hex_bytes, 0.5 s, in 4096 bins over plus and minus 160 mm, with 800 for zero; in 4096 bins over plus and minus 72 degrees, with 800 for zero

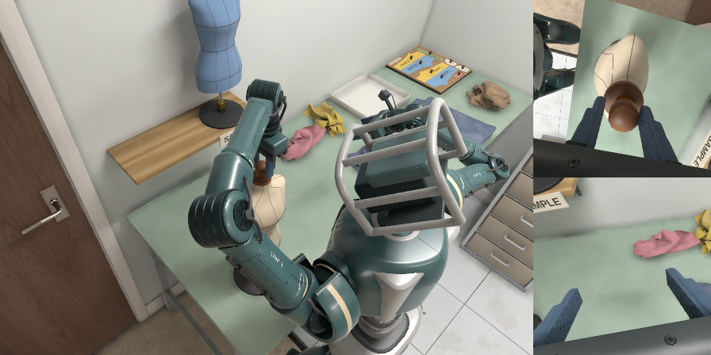R 327 836 997, -59 65 48, 63 1 77, 100. L 15 688 664, 0 100 -1, -70 1 72, 39. Base. Camera 1201, 3 74 68, 100 -4 0

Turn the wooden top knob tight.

80080080080080080017E8008008007FF800808FFA800800800
